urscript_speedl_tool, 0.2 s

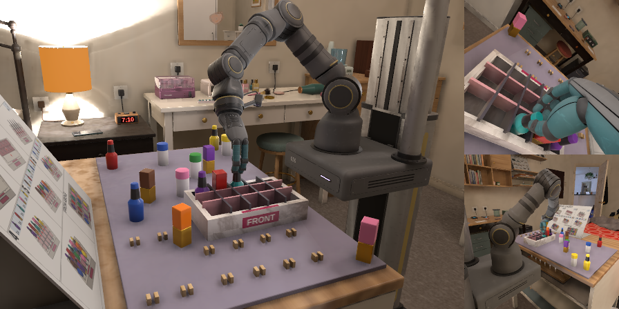R 17 276 741, -1 100 3, 17 3 -98, 9, tips 12 30 104, 18 52 103, 3 50 101. Base. Camera 377, 1 32 95, 100 -2 0

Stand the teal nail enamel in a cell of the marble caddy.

speedl(in_tool([-0.002, 0.000, -0.001, 0.00, 0.00, 0.00]), a=5)
rq_move(212)
set_thumb([-0.004, -0.025, 0.005])
set_index([-0.001, 0.014, 0.003])
set_middle([-0.001, 0.013, 0.003])
set_base([0.000, 0.000, 0.00])
